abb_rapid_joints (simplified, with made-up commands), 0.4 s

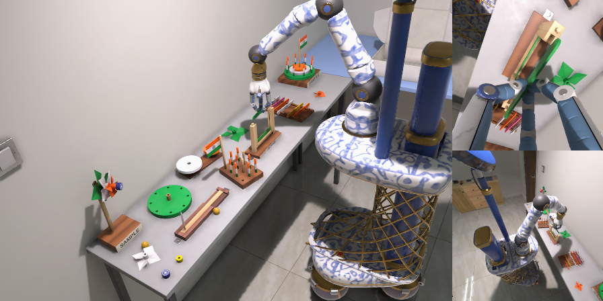R joints -1 21 13 111 -6 48 18, 471 88 188, 0 0 -100, 100 -2 0, 0, tips 0 -8 146, 5 4 145, -5 4 146. Torso joints 525. Base. Camera -322 1402 1106, 49 -64 -59, -83 -54 -11
MoveAbsJ [-1.1,21.3,13.0,110.8,-6.0,48.5,18.3], v10, fine, tool0;
g_MoveTo 0.0;
Set_thumb [0.0,-8.3,146.0];
Set_index [5.0,4.3,145.5];
Set_middle [-5.0,4.3,145.7];
Set_torso [525.0];
Set_base [0.0,0.0,0.0];

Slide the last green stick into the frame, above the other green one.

MoveAbsJ [-0.8,24.2,14.0,111.8,-8.9,45.4,21.2], v80, fine, tool0;
g_MoveTo 39.1;
Set_thumb [0.0,20.0,125.6];
Set_index [-26.0,-15.6,113.5];
Set_middle [27.4,-16.4,113.3];
Set_base [0.0,0.1,0.0];
